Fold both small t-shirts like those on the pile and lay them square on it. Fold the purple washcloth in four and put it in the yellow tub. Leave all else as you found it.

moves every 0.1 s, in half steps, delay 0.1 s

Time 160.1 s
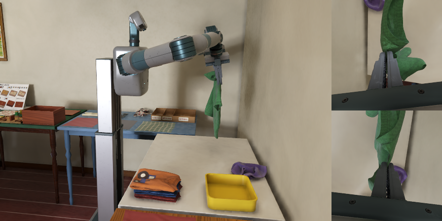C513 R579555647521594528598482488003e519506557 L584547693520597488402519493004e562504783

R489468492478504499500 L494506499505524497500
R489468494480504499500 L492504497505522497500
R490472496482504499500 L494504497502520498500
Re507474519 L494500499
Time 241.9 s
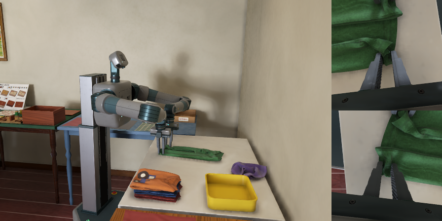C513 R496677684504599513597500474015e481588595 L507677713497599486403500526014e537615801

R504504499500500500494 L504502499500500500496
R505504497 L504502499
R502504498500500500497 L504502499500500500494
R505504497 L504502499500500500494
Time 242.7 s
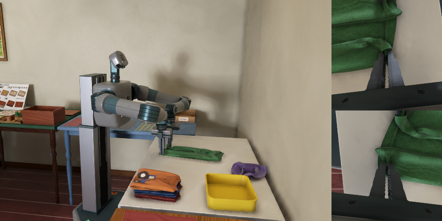C513 R498677684503599514597500474006e481588594 L509677712496599487404500526007e537615801

L502502500
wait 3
R500492498 L502492500
R502480498 L502482500
R504470499 L504470501
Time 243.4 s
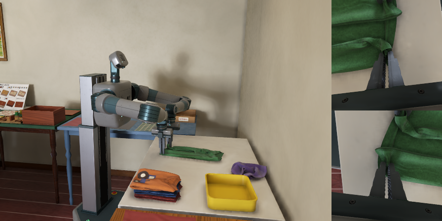C513 R498677684503599513597500474006e481587594 L509677712496599486404500527007e538615801

R506464499 L504464499
R509460497 L509460497
R513458496 L513460496
R519456495e496466499 L517460495
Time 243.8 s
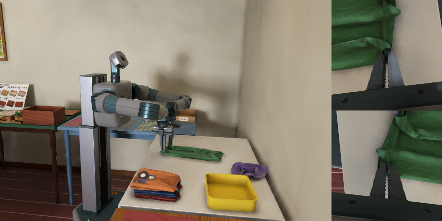C513 R499672683504599513597500474005e480584594 L510672712497599486404500526007e538611801

R525456494e494462497 L523460494
R532454493e494468497 L530458493
R538456490e496474501 L534458491
R544456489 L540456490
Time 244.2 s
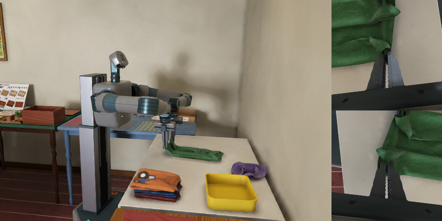C513 R503664682503599513597500474005e479578594 L514665711496599487404500526007e539606801

R549458486 L544460489
R555458484 L551460486
R561460483 L555462484
R568464482 L561466483
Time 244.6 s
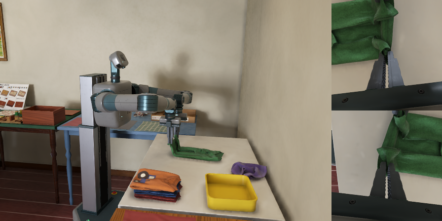C513 R512657680503599514597500474005e478574593 L522658709496599487404500526007e540601800

R572468481 L566470482
R574472479 L570474481
R576478480e514494516 L572478481
R578482478 L574482481
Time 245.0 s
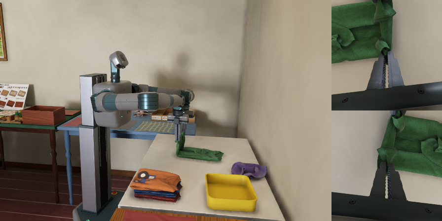C513 R524651676503599514597501474005e479572595 L533653705496599487404500526007e541598798

R580488478 L574486481
R582492479 L574492481
R580498478 L574496479
R578504480 L572502481
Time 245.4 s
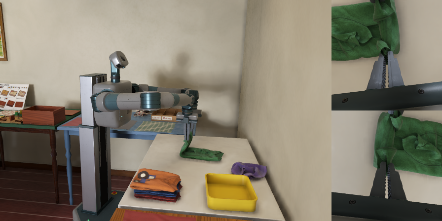C513 R538649673503599514597501474005e482572598 L546650702496599487404500526007e542596795

R574508479 L570506481e502498472
R572514481 L563512484e502500472
R566518482 L561516483e503500466
R561522483 L555522486
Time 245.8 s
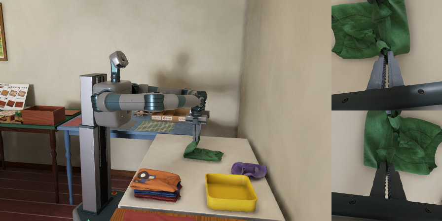C513 R552650669503599514597501474005e487575603 L559651699496599487404500526007e542596790

R555524484 L553524486
R549528486 L546526489
R542532489 L540528488
R538532490 L532530491
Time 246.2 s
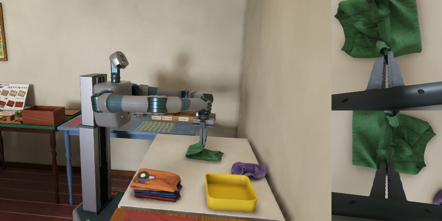C513 R562655666503599514597501474005e491579608 L568656696496599487404500526007e542597785

R532534491 L530532493
R525536494 L523532494
R519534493 L519532495
R515534496e513520520 L513532496
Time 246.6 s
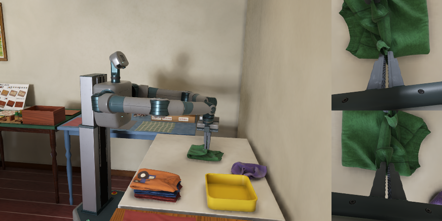C513 R568661664503599514597501474006e493584612 L574662695496599487404500526007e542600782

R511532498 L508532499
R506530499 L504528499
R502528498 L502524500
L500516498
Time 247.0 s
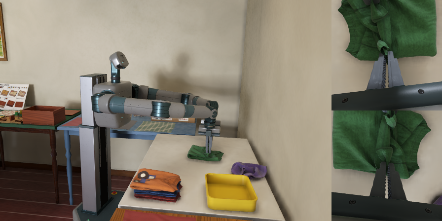C513 R571667664503599514597501474006e495586614 L576667694496599487404500526007e542603780

R498508500 L498508500
hold
hold
hold
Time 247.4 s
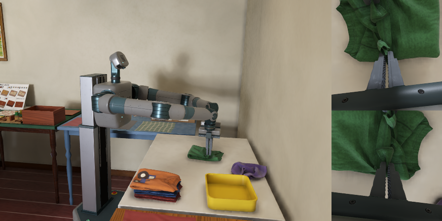C513 R571670664503599513597500474006e495588614 L576670694497599486404500526007e542605780

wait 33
L500498500
R505498497 L506498499
R511500494 L513498496
R515500492 L517500495
R517502493 L519502495
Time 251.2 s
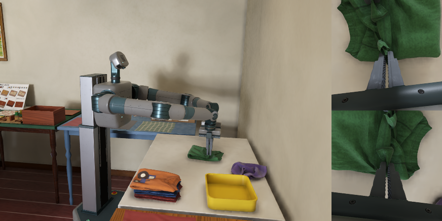C513 R572670663503599513597500474006e495588615 L578670694497599486404500526007e542604779

R515502496 L515502496
R511502498500500500517 L511502498500500500516
R511500498 L511500498
R513498496 L515500496500500500507
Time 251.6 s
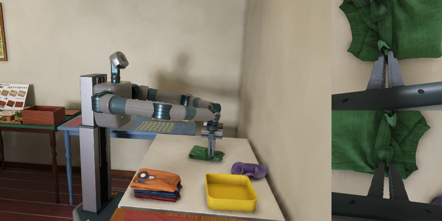C513 R575670662503599514597501474022e496589617 L581670693496599486404500526018e542605777

R515498496 L515498496e500492478
R515498496 L515496496
R515492496 L513490496
R513484496498500498500 L512484498
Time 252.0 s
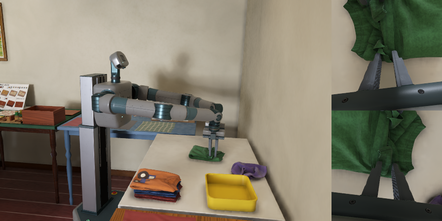C513 R578670661503599514597501474023e498590619 L583670692496599487404500526025e541603774

R507468497497500493500 L507468497499500494500
R496454501496500487497 L498454502496500487493
R475448506495500481500 L477446506495500481500
R454450511495500479490 L455452513493500479491
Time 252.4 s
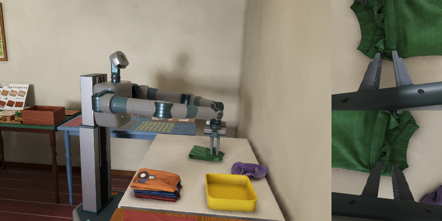C513 R580667661506599512597498474022e497587619 L585667691499599486404502526019e542601774

R430470517494500477500 L430470517494500477495
R420488522496500477500 L418490521494500477500
R436500518497500483500 L435500516495500483500
R464500510 L464502508
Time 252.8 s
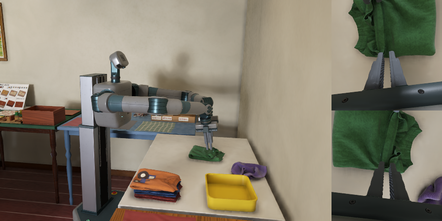C513 R570661663520598508595483474012e490580607 L576660694513598482405517526013e542600787

R489498504500500498500
hold
hold
hold
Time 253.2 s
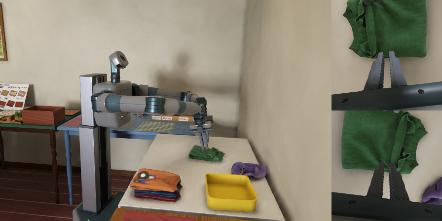C513 R566661665524597508594479474012e487579603 L572661695516597481406521526013e542601791

hold
hold
R487518508504500499497 L488516500498500502497
R477536517507498497496 L480534499494502501500
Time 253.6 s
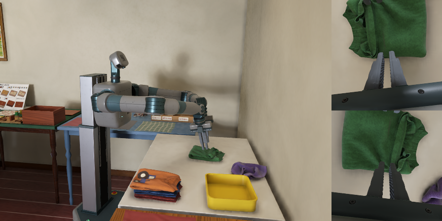C513 R566661665523597508594479474012e487579603 L571661695516597481406521526013e542601791

R479550515 L482550499
R495546507 L494548497e495528503
R512538498 L513538494e498520489
R530526493 L530526491e501508478
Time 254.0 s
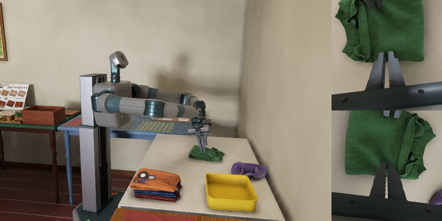C513 R563668667525596511594479475006e487583602 L569668695515596478406521526009e541605793

R540514488 L542514489500500500503
R547506487 L549506487500500500497
R551502486 L551502488
R553502486 L551502486498500500506
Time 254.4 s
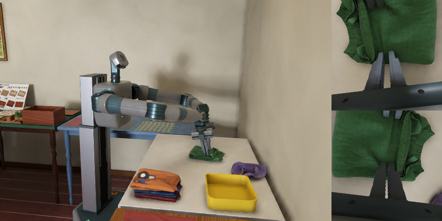C513 R570672665524596511594479475006e489587605 L576672693515596478406521526003e541606790

R555502486 L553502486
R553504486 L555502486
R553502484 L555502484500498498497
R553502484 L553502486
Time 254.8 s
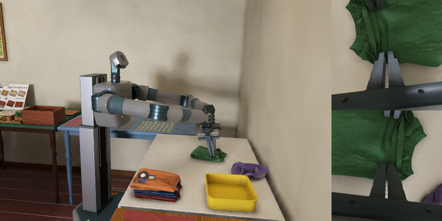C513 R579673663524596511595479475006e492589610 L585673691515596477406520526007e541606784

R551500486 L551500484
R549498487 L549498487
R544494489 L545492487
R540486490 L540486490500500500508
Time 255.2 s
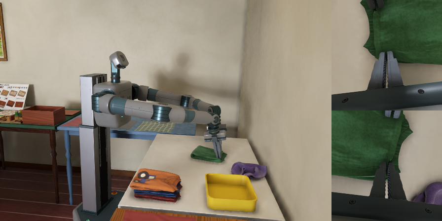C513 R588673660524596512595480475006e496592616 L594673688515596478405520525000e541606777

R532472491 L530470491
R521454495500500500500 L521454495
R504434499502500502500 L502436498500500502500e505462481
R487424504501500506505 L489426508501500504506
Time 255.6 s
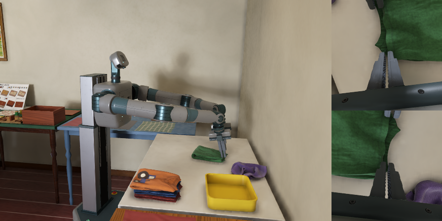C513 R595670658524596511595480475006e499592621 L601669686514596478405520526006e541604771

R472428508 L477424529503494509500
R464438510497502506508 L474430550502490511508
R452450519495502505500 L468438574504484513500
R441456525495502505506e485458479 L461444591504482513508
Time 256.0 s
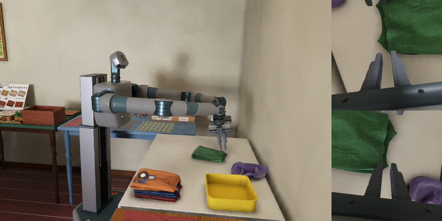C513 R592658659521597512595482474017e498585620 L598657690511597479404516523020e542597774

R429466529495500505500 L455448604504480513500
R422470532495500503507 L450452612504480513508
R418478533495500503500 L445460615504478515500
R418482533495502505505 L443464616504478515508e486486599
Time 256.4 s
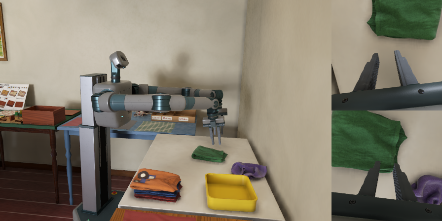C513 R581651664519598508595484474030e495577615 L592648706507598482401509512036e542593790

R418486532495502505500 L445470615506478515500e480484598
R422488532495500505505 L446474609506480515506
R425492528495500505500 L447480601504482515500
R434494522 L452484587504484513500
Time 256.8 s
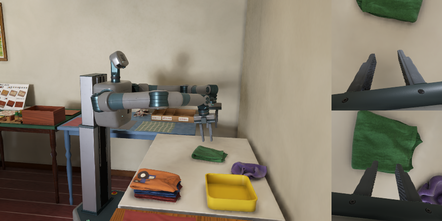C513 R567649670517598505595485474040e491572611 L583643726501599485400501499050e539590809

R455498513497500504500 L466490559503490509500
hold
R492500501 L493498507
hold
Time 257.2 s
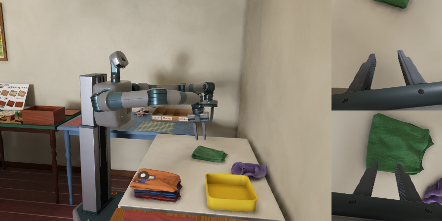C513 R559648673515599503596486474040e490570610 L577641738497599486400496492050e536590819

hold
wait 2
R498496498 L496496497
R498496498
hold
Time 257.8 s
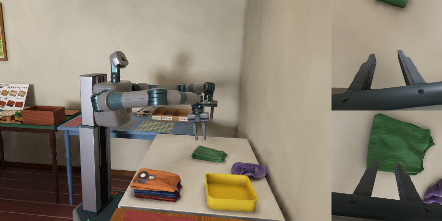C513 R559649673515599503596486474040e490570610 L576641738496599487400495492050e536590819

hold
hold
R488510522497502495500
R479524543493506493503
R471548558492508489500
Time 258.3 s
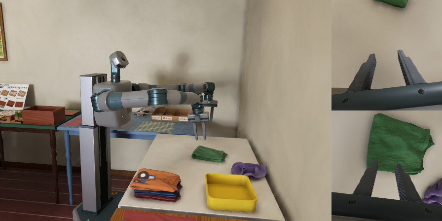C513 R559649673515599503596486474040e490570610 L576641738496599487400495492050e536590819

R471566554490508488500
R477578541490506488500e526528539
R484578526492506489500e523530534
R492552513
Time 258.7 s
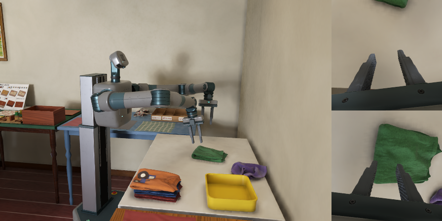C513 R554659683522598496593478471043e494572616 L576641738496599486400495492050e536590819

hold
hold
R496498499500500500500
hold
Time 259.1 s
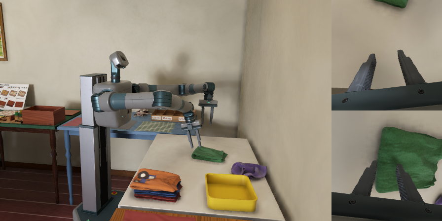C513 R554666684525597493592474470043e496574618 L576641738496599487400495492050e536590819

R498502500
R498514498
R496530497
R494540497
R496540497
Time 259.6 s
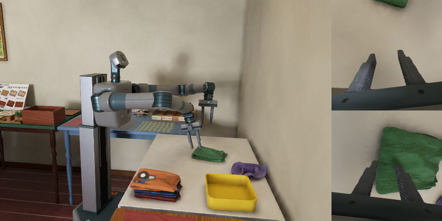C513 R554668684525597493592474470043e496576619 L576641738496599486400495492050e536590819

R496534497
R496526499
R496516499
R498510500
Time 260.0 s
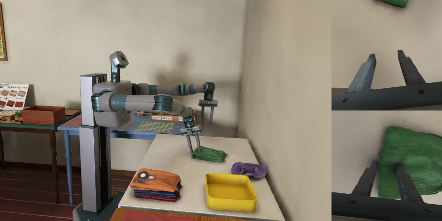C513 R553675684525597493592474470043e497580619 L576641738496599486400495492050e536590819

hold
hold
hold
R496498497500500500496
hold
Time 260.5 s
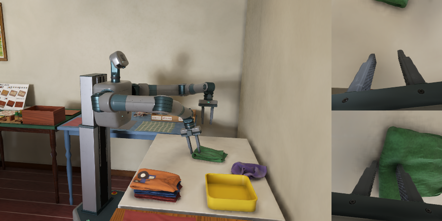C513 R553676684525597493592474470043e497581619 L576641738496599486400495492050e536590819

hold
R498500500
hold
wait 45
R498498498500500500490
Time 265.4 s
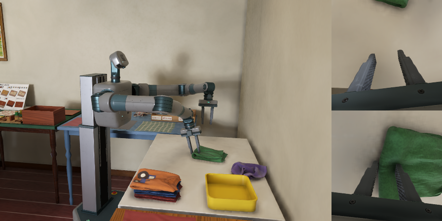C513 R553676684525597493592474470039e497581619 L576641738496599486400495492050e536590819

R498498498500500500490
R498498498500500500504
R498498500
hold
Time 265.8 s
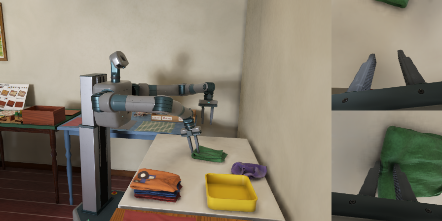C513 R553676684525597493592474470029e497581619 L576641738496599486400495492050e536590819

hold
hold
hold
R498498500500500500492
hold
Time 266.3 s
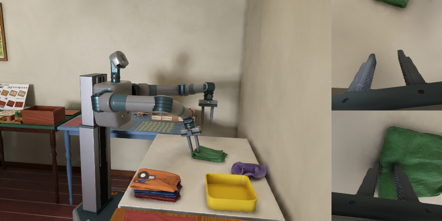C513 R553676684525597493592474470033e497581619 L576641738496599486400495492050e536590819

hold
hold
R498500498500500498495
hold
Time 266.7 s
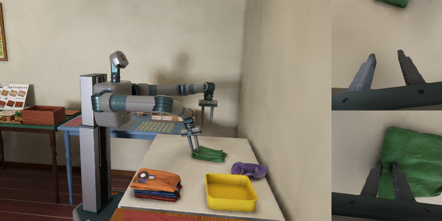C513 R553676684525597493592474470021e497581619 L576641738496599486400495492050e536590819

hold
hold
R496498499500500500494
hold
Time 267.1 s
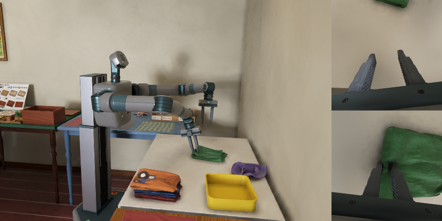C513 R553676684525596493592474470015e497581619 L576641738496599486400495492050e536590819

R498500498500500500495
R498500498
R498500498500500500496
hold
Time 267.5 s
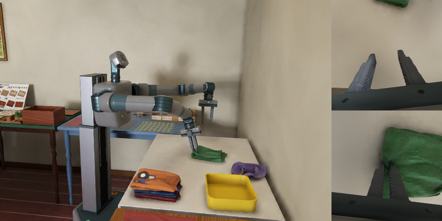C513 R553676684525596493592474470008e497581619 L576641738496599486400495492050e536590819

hold
R498502500
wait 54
R498488498
R498474498502502502500
R498452498501502504500
